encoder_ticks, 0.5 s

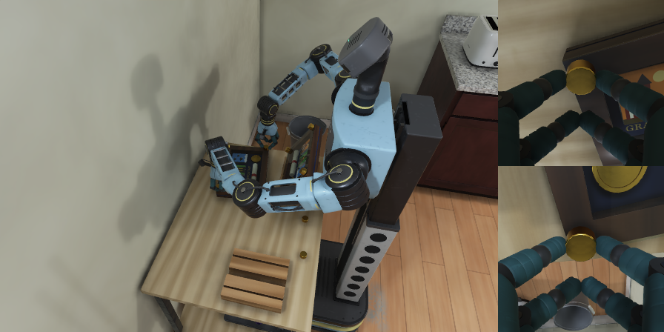R joints 68 71 -98 118 67 -71 59, 373 -293 62, 0 -5 -100, 99 -11 0, 20, tips 19 -18 130, 19 18 131, -19 7 127, -19 -7 127. L joints 63 5 -79 62 -116 86 -45, 500 0 62, -5 1 -100, -19 -98 0, 19, tips 19 18 130, 19 -18 131, -19 -7 127, -19 6 127. Torso joints 742. Base. Camera 180 797 1089, 17 -66 -73, -97 -23 -2
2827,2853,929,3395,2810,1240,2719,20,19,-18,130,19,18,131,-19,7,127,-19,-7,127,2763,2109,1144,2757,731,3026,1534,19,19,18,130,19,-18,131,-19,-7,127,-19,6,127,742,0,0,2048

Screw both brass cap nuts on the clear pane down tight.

2774,2851,982,3409,2838,1226,3610,5,18,-10,128,19,5,127,-19,4,126,-19,-4,126,2826,2117,1044,2742,789,2974,636,5,18,14,129,19,-10,128,-19,-10,128,-19,8,128,742,0,0,2048
